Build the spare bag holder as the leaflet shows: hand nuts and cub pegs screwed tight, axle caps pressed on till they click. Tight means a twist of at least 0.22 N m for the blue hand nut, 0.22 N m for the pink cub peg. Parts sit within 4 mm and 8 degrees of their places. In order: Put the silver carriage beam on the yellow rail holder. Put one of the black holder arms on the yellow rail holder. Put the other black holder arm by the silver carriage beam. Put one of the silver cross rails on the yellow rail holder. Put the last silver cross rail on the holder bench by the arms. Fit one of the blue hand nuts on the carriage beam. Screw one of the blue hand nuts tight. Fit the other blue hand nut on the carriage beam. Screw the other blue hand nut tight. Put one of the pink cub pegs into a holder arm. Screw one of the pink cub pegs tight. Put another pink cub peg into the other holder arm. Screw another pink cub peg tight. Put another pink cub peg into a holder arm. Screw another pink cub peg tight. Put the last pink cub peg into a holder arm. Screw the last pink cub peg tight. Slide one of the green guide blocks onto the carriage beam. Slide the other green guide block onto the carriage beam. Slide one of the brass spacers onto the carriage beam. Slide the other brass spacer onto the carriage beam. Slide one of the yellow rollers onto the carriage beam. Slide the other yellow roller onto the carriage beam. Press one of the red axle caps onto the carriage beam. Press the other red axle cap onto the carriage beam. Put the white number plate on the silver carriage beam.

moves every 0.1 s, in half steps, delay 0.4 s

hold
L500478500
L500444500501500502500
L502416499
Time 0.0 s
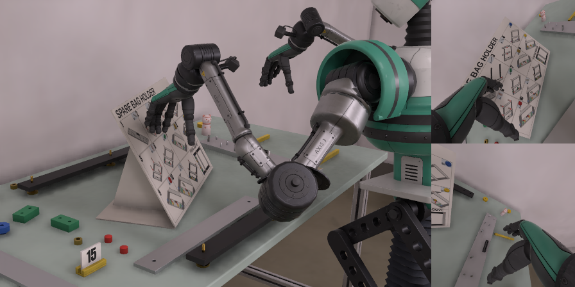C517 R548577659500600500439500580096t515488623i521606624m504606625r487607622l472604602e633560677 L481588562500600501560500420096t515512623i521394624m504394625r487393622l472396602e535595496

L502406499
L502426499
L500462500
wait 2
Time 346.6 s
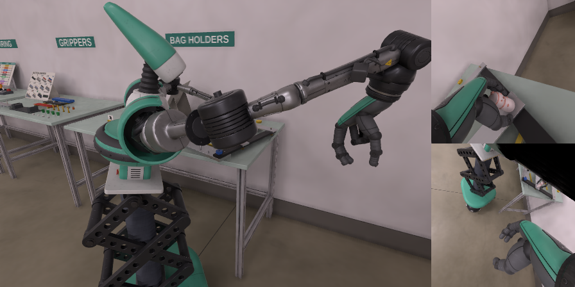C523 R576562369517594469458535584044t515517624i524576625m506577626r490540566l478539560e505537363 L531623554500600498416499446044t515483625i524424625m506424625r490460566l478461560e438557590

L499500498501376504500e588496443
L497500497499378504500e576468439
L499496498499400502500e558450444
L499494498499436502500e537462461
L500496500499468502500
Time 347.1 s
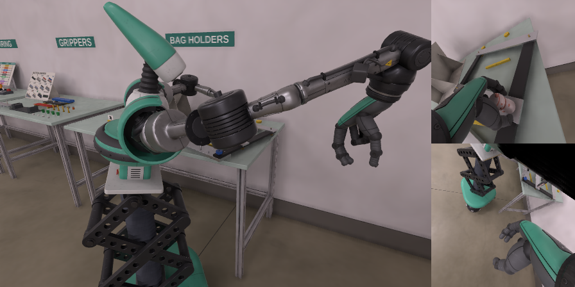C523 R576562369516594469458535584044t515517624i524576625m506577626r490540566l478539560e505537363 L531623555500600498508498400044t515483625i524424625m506424625r490460566l478461560e463556580

hold
hold
hold
hold
Lt500494500i500506500m500505500
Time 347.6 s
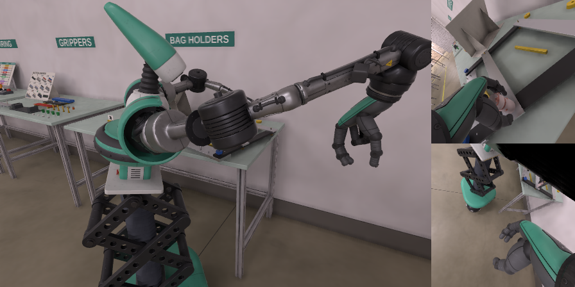C523 R576562369516594469458535584044t515517624i524576625m506577626r490540566l478539560e505537363 L531623554499600498565499424044t515483625i524424625m506424625r490460566l478461560e475549570

Lt500488500i500511500m500511500
Lt500496500i500502500m500501500
Lt501485496i499507498m500506498r500500498l501500498
Lt503472490i499511496m499511495r500500497
Lt504463484i498517494m499517493l501500497
Lm499512495r500500497
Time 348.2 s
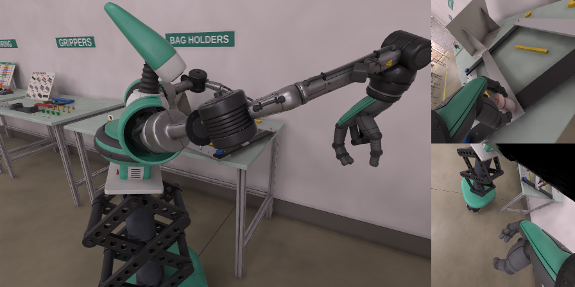C523 R576562369516594469458535584044t515517624i524576625m506577626r490540566l478539560e505537363 L531623554499600498565499424030t515476625i524432626m506431625r490460566l478461560e476549569

L497498503t505464485i498518495m500514495r500500497l500500498
L497498503500512500500t505465485l500500498e498492501
L497500503500532500500t505466486i498517495r500500497l500500498
L497500503500560500500t504469488i498514496m499511496l500499498
L497500503500588500500t503473490i498512496m499509496r499499497l500499498e457476531
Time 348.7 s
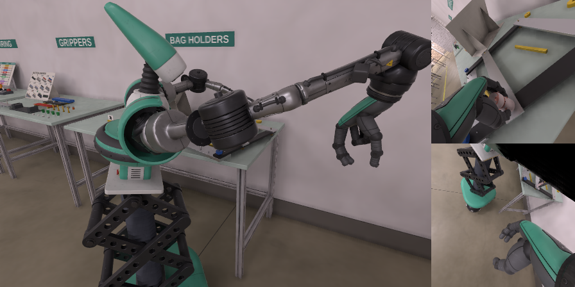C523 R576562369516594469458535584044t515517624i524576625m506577626r490540566l478539560e505537363 L532623554499600498565499424023t514472624i523433624m506434623r491460562l479461556e476549569

L497500503500608500500t502476492i499511497m500507497l500499498
L497500503501614498500t502478493i499510497m500506498l500499498
L498502501500614500500t502479493i499509497r500499499
L499502502500614500500t501480494i499508498m500505498r500499499l500499499
L500502500500614500500t501481494r500499499e396538555
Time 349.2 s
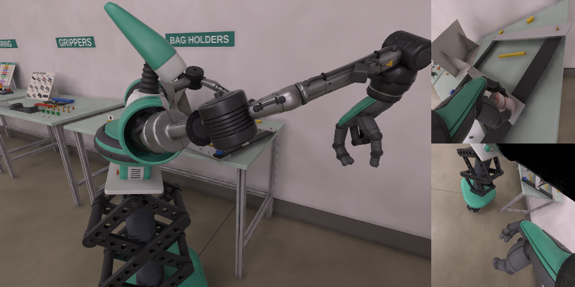C523 R576562369516594469458535584044t515517624i524576625m506577626r490540566l478539560e505537363 L531623554498600498512498401023t515473624i523434625m506435624r490459558l478459553e468545575

L498500499501614498500t501478493i499510497m500506498r500499499
L498500501501612498500i498511497m500508497r500498499
L498500499500610500500t502476492i498513496m499509497
L498500499498602499500t502475491
L498500499498592499500m500510496
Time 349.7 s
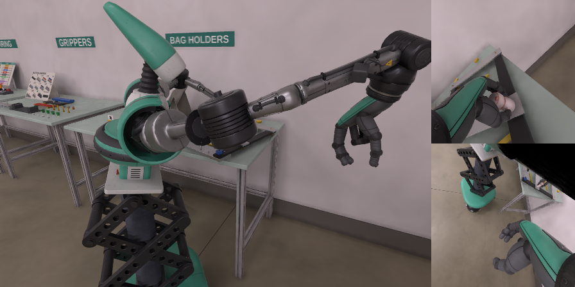C523 R576562369516594469458535584044t515517624i524576625m506577626r490540566l478539560e505537363 L531623554499600499430498428024t515472624i524433625m506434624r490458556l478458551e451547585

L498500499498584499500i499514496
L498500499498580499500m500510496
L498500499498578499500
L499500498500578500500t502476492
L499500498500584500500t502477492
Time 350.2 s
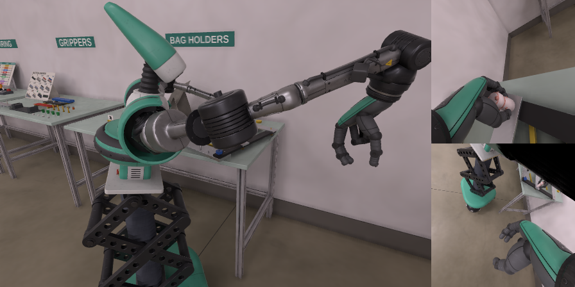C523 R576562369516594469458535584044t515517624i524576625m506577626r490540566l478539560e505537363 L532622555499600499401499515023t515472624i523433625m506434624r490457556l478458551e431554591

L497500497500594500500
L497500497498602501500t502478493i498512497m500509497e571506486
L497500497499610502500
L497500497499614502500t504479493
L497500497500614500500e604508458
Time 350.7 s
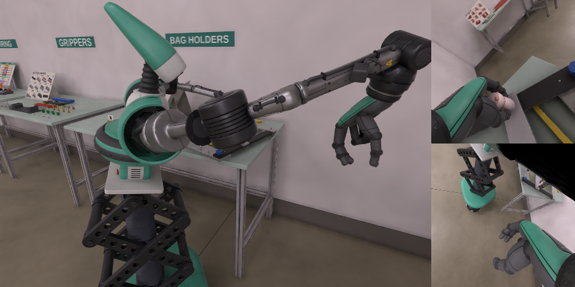C523 R576562369516594469458535584044t515517624i524576625m506577626r490540566l478539560e505537363 L532622554500600499430501571023t514472624i524433625m506434624r490457556l478458551e435556590

L496500499500614500500i499511497m500508497
L494500498502614501500e594500444
L494500498504614501500
L496500499504614501500
L496500501503614503500t504478493i498509497m500506498e555492448
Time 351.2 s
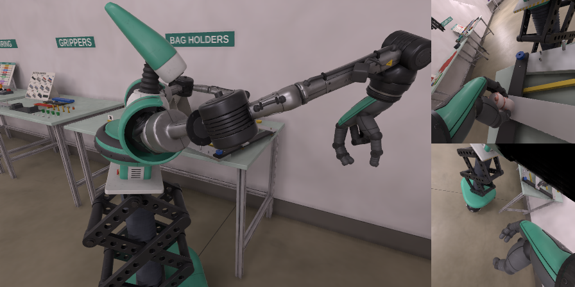C523 R576562369516594469458535584044t515517624i524576625m506577626r490540566l478539560e505537363 L532622554501600497518503598024t514473624i523434625m506434624r490457556l478458551e456558584

L496500501504614501500
L496500501504600501500t503478493m500505498
L496500501502568501500t502477493
L495500503502536501500e504486495
hold
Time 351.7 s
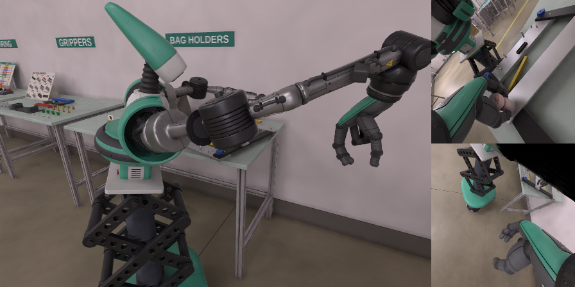C523 R576562369516594469458535584044t515517624i524576625m506577626r490540566l478539560e505537363 L532623554499600496593502538024t515474624i523435625m506436624r490457556l478458551e475558571

hold
Lt501476492
hold
Lt500485496i500506499m500503499
L498500501502496501500t500498500i500501500m500501500
